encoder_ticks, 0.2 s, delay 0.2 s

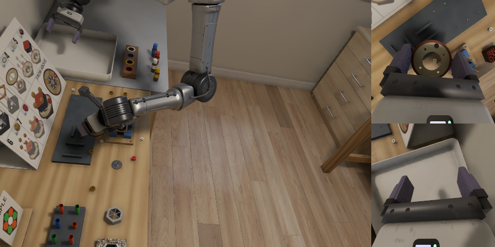R joints -62 -5 12 136 39 -33 124, 145 -257 927, 72 12 -68, 33 -92 19, 94. L joints 10 21 -22 98 58 -90 105, 415 138 902, -11 -57 -81, -98 19 0, 84. Torso joints 586. Base. Camera 930 567 1657, -68 -18 -71, -47 85 23
1339,1989,2185,3597,2487,1674,3453,94,2161,2282,1800,3160,2704,1021,3246,84,586,0,0,2048

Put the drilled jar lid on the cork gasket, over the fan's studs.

1339,1989,2185,3597,2486,1673,3453,94,2189,2364,1690,3174,2793,907,3008,82,586,0,0,2048
